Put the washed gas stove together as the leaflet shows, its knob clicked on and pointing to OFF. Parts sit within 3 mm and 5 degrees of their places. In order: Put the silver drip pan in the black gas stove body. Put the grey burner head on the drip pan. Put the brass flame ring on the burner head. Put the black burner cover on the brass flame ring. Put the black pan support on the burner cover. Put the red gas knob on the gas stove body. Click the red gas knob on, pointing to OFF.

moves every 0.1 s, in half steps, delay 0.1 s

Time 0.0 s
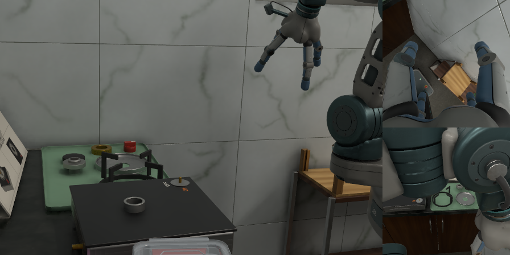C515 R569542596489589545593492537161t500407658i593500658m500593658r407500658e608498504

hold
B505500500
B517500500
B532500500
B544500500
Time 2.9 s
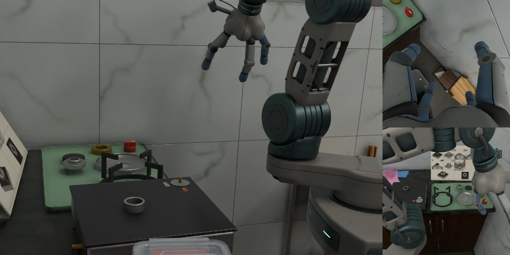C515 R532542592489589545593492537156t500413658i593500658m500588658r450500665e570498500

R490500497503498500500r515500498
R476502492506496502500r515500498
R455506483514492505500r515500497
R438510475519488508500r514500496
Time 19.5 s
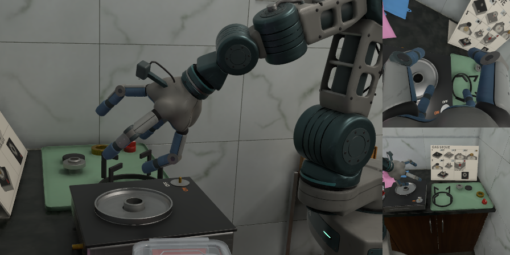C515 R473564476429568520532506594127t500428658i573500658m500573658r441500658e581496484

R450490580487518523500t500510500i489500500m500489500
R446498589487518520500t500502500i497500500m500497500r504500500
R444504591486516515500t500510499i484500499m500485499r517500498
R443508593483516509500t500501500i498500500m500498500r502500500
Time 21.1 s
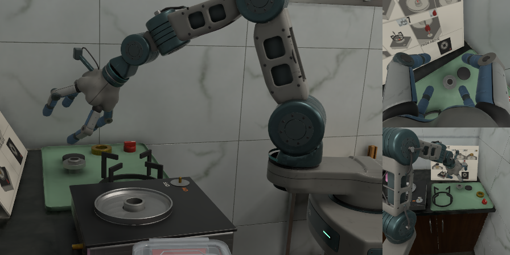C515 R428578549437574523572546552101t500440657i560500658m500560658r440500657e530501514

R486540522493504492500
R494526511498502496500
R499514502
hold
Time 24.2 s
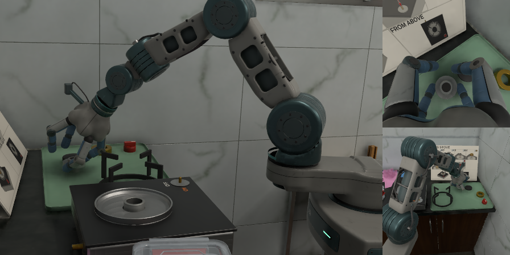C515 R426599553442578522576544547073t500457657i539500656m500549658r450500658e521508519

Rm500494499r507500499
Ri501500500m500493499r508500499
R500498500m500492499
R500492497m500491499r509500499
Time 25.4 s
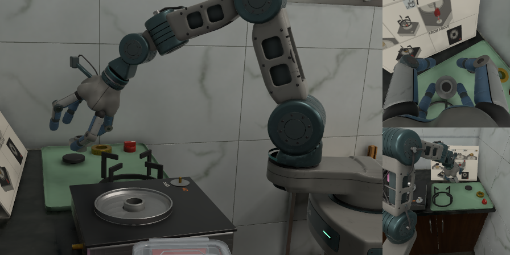C515 R435578535439579512568544559075t500455657i545500658m500548658r452500658e539498509

R547464404500480497500r514500497
R548468403500480497500m500485497r515500496
R551472403500480497500
R551476403500480497500m500484496r516500496
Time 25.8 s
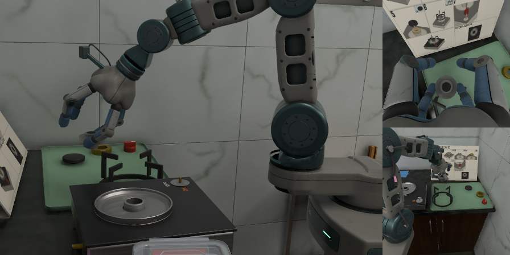C515 R446571514439579503559543568075t500455657i545500658m500548658r452500658e552495501

R549480401500480497500
R550484400500480497500m500483496r516500496e555500482
R550486400498480499500m500483496r517500496
R552490401498480499500m500482496
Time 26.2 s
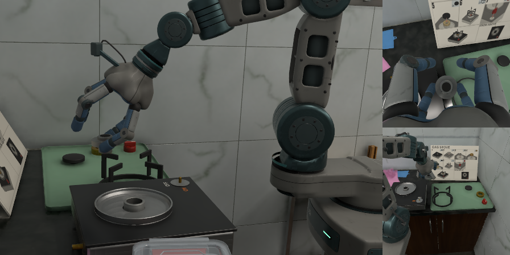C515 R456567493440580494549542576075t500455657i545500658m500548658r452500658e565495496

R550496400500480497500r518500496
R550502400501478496500m500481496
R548512406500478497500m500481495r519500495
R544520415498480499500m500480495
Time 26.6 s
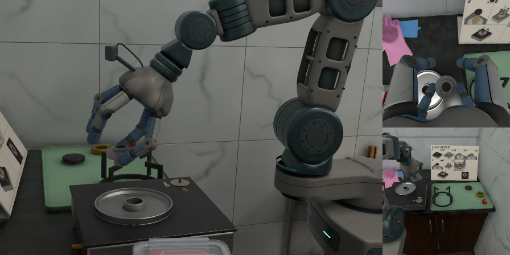C515 R467568472443581485537542583075t500455657i545500658m500548658r452500658e573496493

R536528431500484497500r520500495
R527532450501488498500
R515530471m500479495r521500495
R507522488
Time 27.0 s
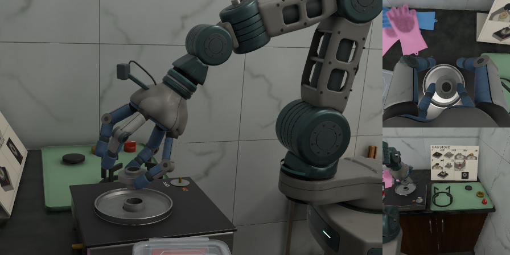C515 R473574460445581481530541586075t500455657i545500658m500548658r452500658e574496491

R502514497498498499500m500478494r522500495
R500508500
Rm500477494r523500494
hold
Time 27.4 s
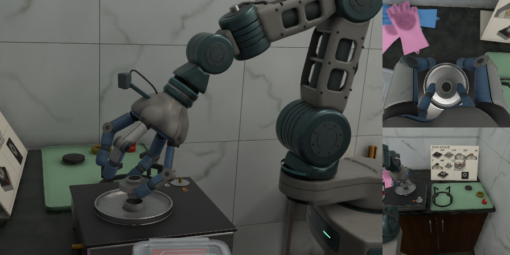C515 R473576459445581480529541586074t500455657i545500658m500548658r452500658e573496491

Rm500476494
Rr524500494
R500502500
R500506500m500475493r525500493
R499508502
R499510502m500474493r526500493
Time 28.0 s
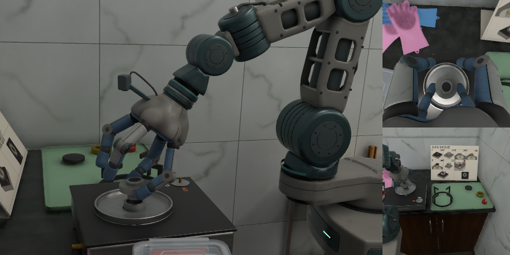C515 R473577459445581480530541586074t500455657i545500658m500548658r452500658e572495491

R500514500
R500516500
R502516501m500473493r527500493
R502514501m500473492
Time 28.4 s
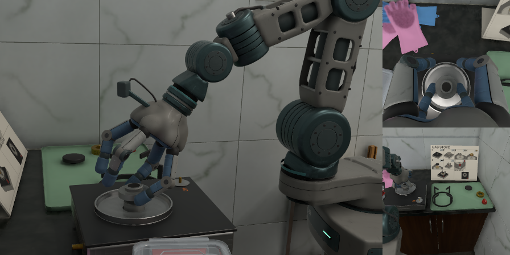C515 R473581460445581480530541586074t500455657i545500658m500548658r452500658e571495491

R500510500m500472492r527500492
R500506500r528500492
Rm500472492
Rm500471492r529500492
Rr529500491
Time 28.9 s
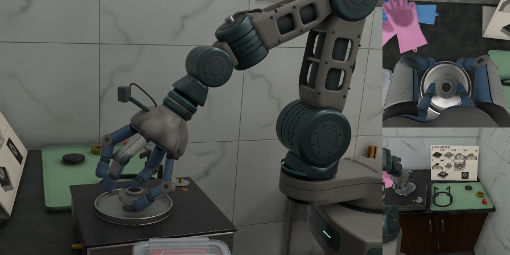C515 R473582460445581480530541586074t500455657i545500658m500547658r452500658e570495490

Rt500493500i507500500m500477493r523500493
Rt500482500i519500500m500490497r510500497
R498500499t500477500i524500500m500500499r500500499
Rm500505500r497500500
Rt500491500m500508501r494500500
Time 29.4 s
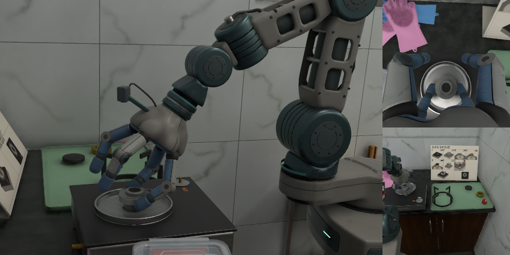C515 R473582460445581480530541586097t500433657i566500658m500549657r450500657e570495490

R500500500m500511501r491500500
R497498500m500513500r488500500
R497496500m500514500r486500500
Rm500511500r488500500
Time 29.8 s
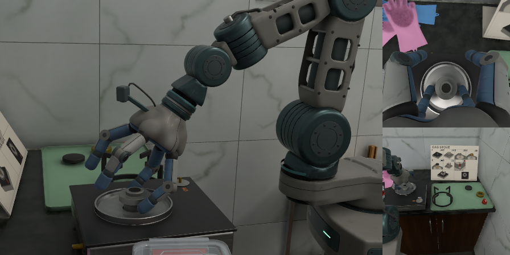C515 R472582459445581480530541586113t500430658i570500658m500563658r438500658e569495490

Rm500507500
hold
hold
R500494500t500506500i495500500m500495500r506500500
R499486502499502502500t500512500i489500500m500489500r512500500
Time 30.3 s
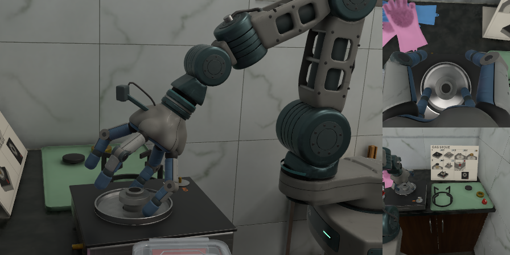C515 R472581459445581480530541586120t500430658i570500658m500569658r431500658e570495490

R494472505499504504500t500512500i489500500
R489460511498508509500t500512500i489500500m500489500r512500500
R480454525497514513500t500512500i488500500m500489500r512500500
R470452538494518518500t500512500i488500500m500488500r512500500
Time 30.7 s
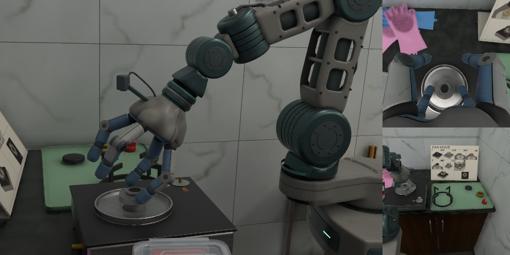C515 R471575461441578481531544584094t500445658i558500658m500557658r444500658e574496491

R462460549494522521500t500512500i488500500m500488500r512500500
R456470560496526522500t500512500i488500500m500487500r512500500
R454478568497528523500t500512500i487500500m500487500r513500500
R454484576497530523500t500512500i487500500m500487500r513500500
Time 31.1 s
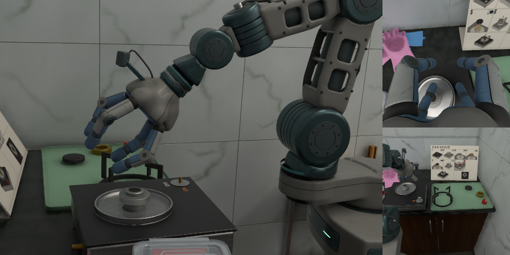C515 R462566473427568490538552576064t500460658i544500658m500543658r458500658e575496491

R453488583500530520500t500513500i487500500m500487500r513500500
R452492587502530514500t500512500i487500500m500486500r513500500
R453496593501532508500t500506500i489500500m500493500r506500500
R456498595502532504500t500504500i494500500m500493500r506500500
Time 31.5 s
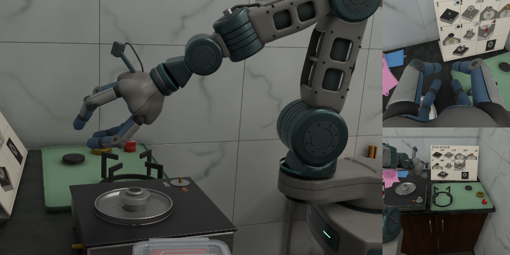C515 R451564491419558507547558567034t500475658i529500658m500528658r473500658e568495490

R459502598502532501500t500503499i497500498m500496498r504500498
R461504599500532500500t500507497i493500496m500490496r509500496
R464506601500532500500t500501500i498500500m500498500r502500500
R469506602502532501500t500498501
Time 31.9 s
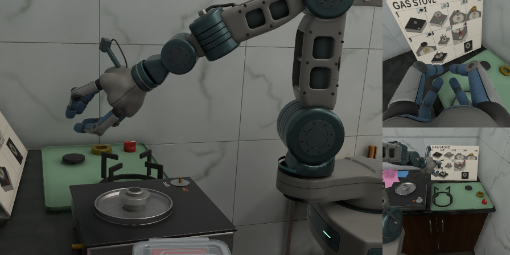C515 R443564513423558526561558554022t500480656i522500656m500521656r479500656e556495491

R473508603502532501500r497500502
R476512603500530500500
R480514604500530500500m500501500
R484514605502532501500
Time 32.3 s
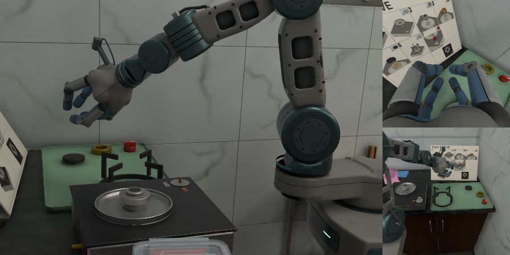C515 R437566536431558543572558539026t500477658i523500658m500522658r477500657e543497495

R487516604502532501500
R490518604500532500500
R494520605500532500500
R497522604500530500500
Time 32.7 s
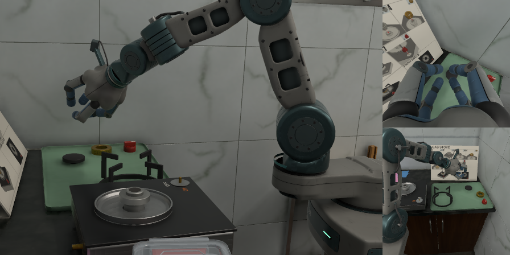C515 R435570559443558558579557521027t500477658i523500658m500523658r477500658e531501502

R501524602500530500500
R505526601497530498500
R509526593491530495500
R511530587486528495500
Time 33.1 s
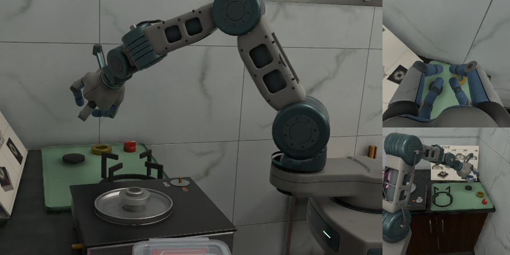C515 R436575581458560568583556501027t500477658i523500658m500523658r477500658e520508511

R512536575485524493500
R512540563483518492500
R507538543488512493500
R505532526491506495500
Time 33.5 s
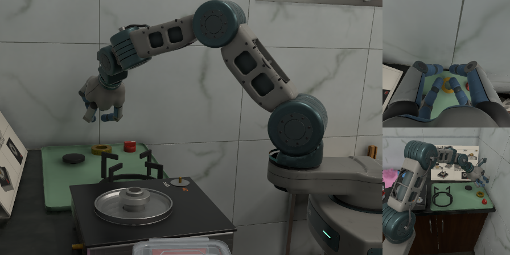C515 R439583596473570566584551481027t500477658i523500658m500523658r477500658e513515521

R503524512
R502514504
R502506501500502500500
hold
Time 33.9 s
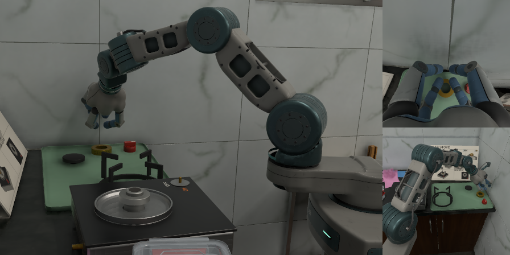C515 R440588598475572564584549478027t500477658i523500658m500523658r477500658e512517523

R500500500500500500500
hold
Rt500501500m500506499r494500499
hold
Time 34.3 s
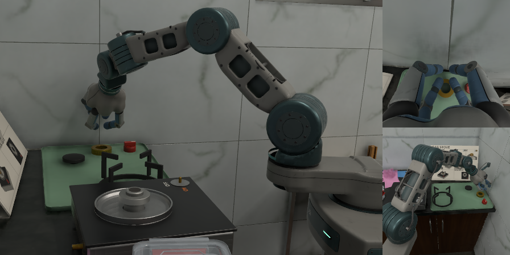C515 R440588598475572564584549478027t500477658i523500658m500523658r477500658e512517523

Rm500507500r493500500
Rm500509501r491500501
Rm500510501r490500501
Rm500509501r490500501
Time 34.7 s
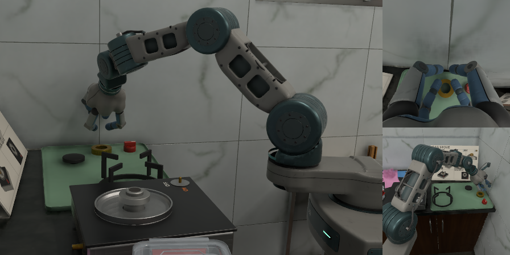C515 R440588598475572564584549478035t500478658i523500658m500532657r468500657e512517523

Rm500509501r490500501
Rm500510500r490500500
Rm500510500r490500500
Rm500509500r490500500
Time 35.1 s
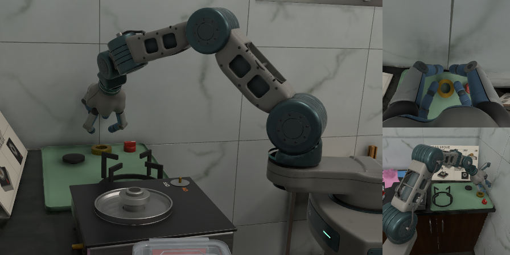C515 R440588598475572564584549478046t500478658i523500658m500543658r457500658e512517523

Rm500510500r490500500
Rm500510500r490500500
Rm500509499r493500499
hold
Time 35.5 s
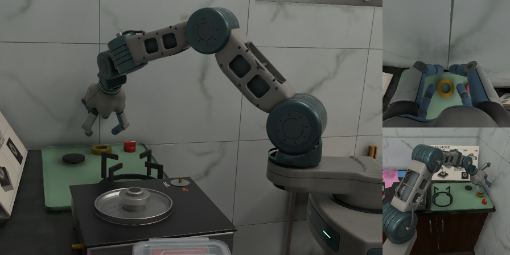C515 R440588598475572564584549478057t500478658i523500658m500554658r445500658e512517523

R500508497
R500520497m500501500r499500500
R498536499
R499544502
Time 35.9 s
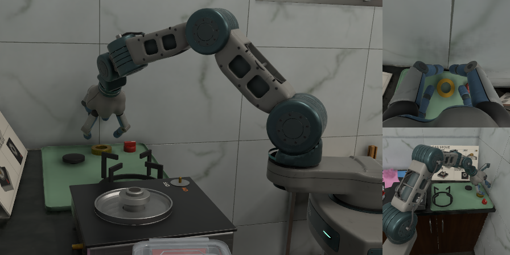C515 R440591598475572565584549478061t500478658i523500658m500558657r443500657e511518523

R500542500
R498532499
R500520497
R500512500
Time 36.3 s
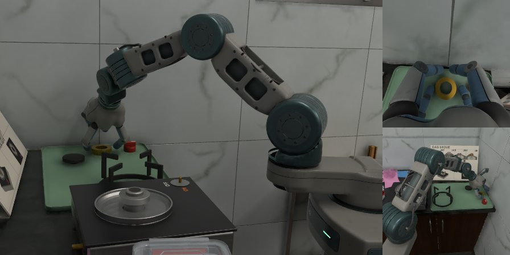C515 R440599598475572565584549478061t500478658i523500658m500558658r442500658e509521524

R500504500
hold
hold
Rm500487500r512500500
hold
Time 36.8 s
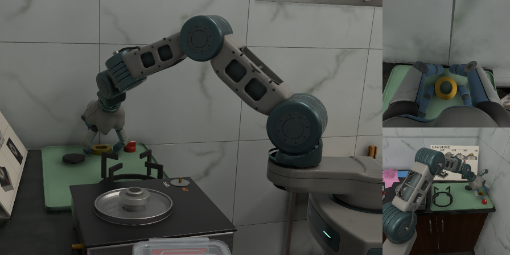C515 R440600598475572564584549478061t500478658i523500658m500558658r443500658e509521524

Rm500489499r511500499
hold
hold
hold
hold
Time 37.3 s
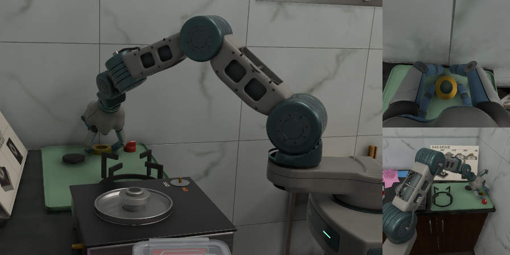C515 R439600598475572565584549478055t500478658i523500658m500551658r448500658e509521524

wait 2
R500496500
R501490498
R503476492500498500500
R506462482500494500500
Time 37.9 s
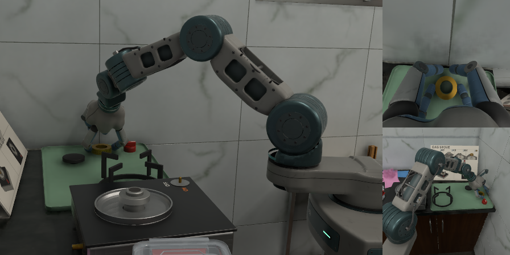C515 R440599598475572565584549478055t500478658i523500658m500551658r448500658e510520523

R510446465500488500500
R515438448500482500500
R520436429498478499500
R522440416498476499500
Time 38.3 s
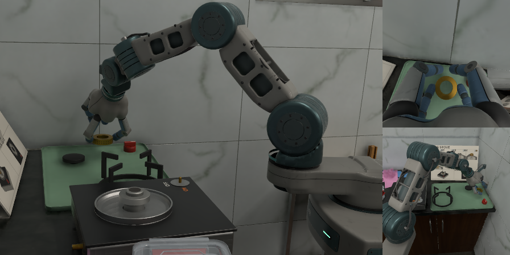C515 R442587589468572562586549487055t500478658i523500658m500551658r448500658e520509516

R524448407500476500500
R526456401500476500500
R527462400498476499500
R527466400498476499500
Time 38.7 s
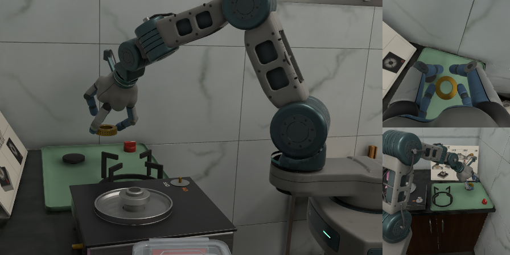C515 R447577569457572555587550503055t500478658i523500658m500551658r448500658e535500505

R527470397498476499500e571476461
R528472395498476499500
R527476397498476499500
R527478394500476497500
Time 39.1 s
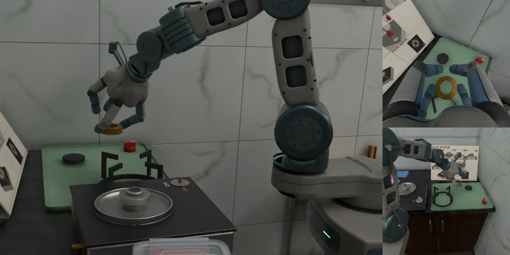C515 R452571547448572546585550518055t500478658i523500658m500551658r448500658e551495496

R527480394500476497500
R528480395498476499500
R528482395498476499500
R528484392498476499500
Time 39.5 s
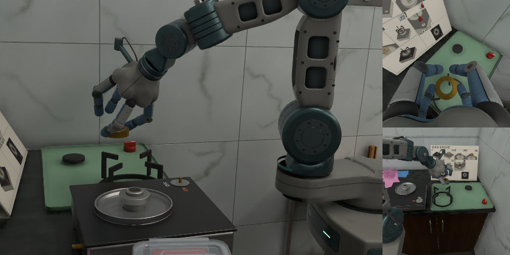C515 R458566524441572536580549533055t500478658i523500658m500551658r448500658e564495489

R526486391500476500500
R527488394500476500500
R527492394498474499500
R527494394498474499500
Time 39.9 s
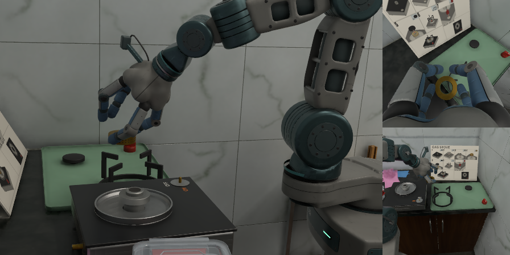C515 R464564500435572525573549547055t500478658i523500658m500551658r448500658e575496486

R527496394501474498500
R527500394500474500500
R527510400498474499500
R524516407498476499500
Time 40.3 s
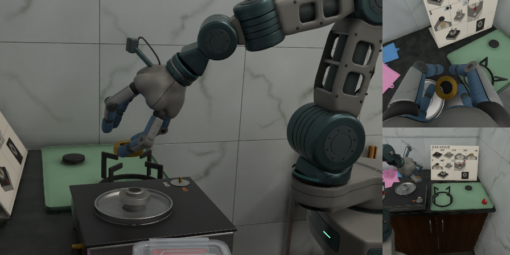C515 R469564477432572513563549560055t500478658i523500658m500551658r448500658e581496484

R518522425500480500500
R515530445500484500500
R509528469
R505522486498496499500
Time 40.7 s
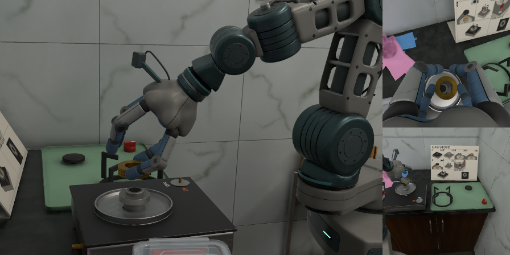C515 R473569463431572503554549568055t500478658i523500658m500551658r448500658e581496483

R501514496
R500508500
hold
hold
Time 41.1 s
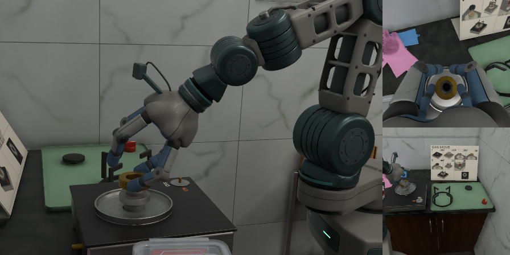C515 R473572462431572502554549569055t500478658i523500658m500551658r448500658e580496482

hold
R499502502
R499506502
R500510503
R502510501
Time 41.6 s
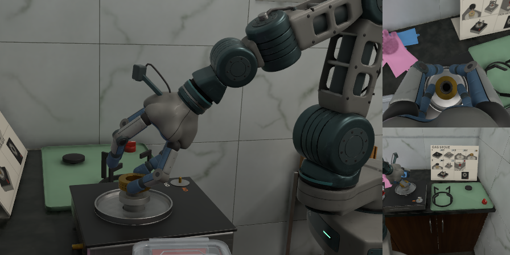C515 R473573462431572502554549569055t500478658i523500658m500551658r448500658e579496482

R500512500
R500512500
R500510500
R502506501
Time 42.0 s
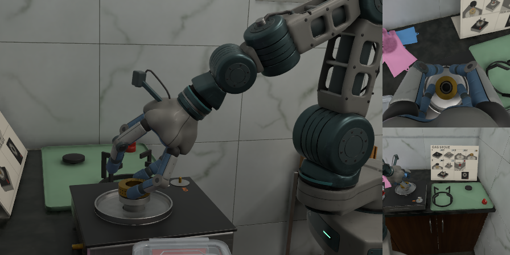C515 R473576462431572502554549569055t500478658i523500658m500551658r448500658e578495482

hold
R500502500
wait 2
Rm500497500r503500500
Rm500501500r499500500
R498500499t500498500i502500500m500502500r498500500
R497500500t500495500i505500500m500504500r496500500
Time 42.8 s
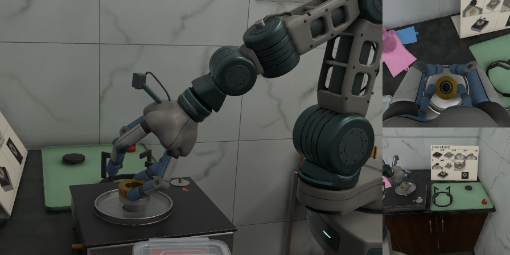C515 R473576462431572502554549569056t500478658i523500658m500552658r447500658e577495482

R497498500t500483500i517500500m500510500r490500500
Rt500470500i530500500m500524499r475500499
Rt500463500i539500500m500532500r468500500
R499498502t500468499i533500499
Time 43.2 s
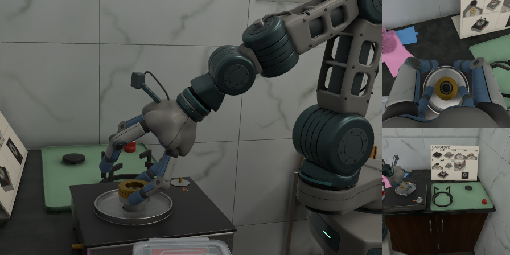C515 R473576462431572502554549569104t500449658i549500658m500572658r427500658e577495482

Rm500512499r488500499
R500498500i510500499m500499499r501500499
Rm500493500r507500500
Rm500491500r509500500
